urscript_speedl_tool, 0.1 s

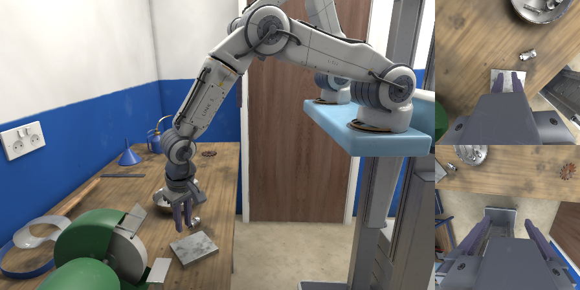R 73 158 943, 0 100 0, 10 0 99, 80. L -111 416 585, -6 98 21, 74 -10 67, 18. Camera 1379, -2 32 95, 100 5 0

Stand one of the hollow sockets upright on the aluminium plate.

speedl(in_tool([0.000, 0.000, 0.000, 0.00, 0.00, 0.00]), a=5) # right
rq_move(0) # right
speedl(in_tool([0.022, 0.024, 0.003, -0.21, 0.09, 0.64]), a=5) # left
rq_move(194) # left
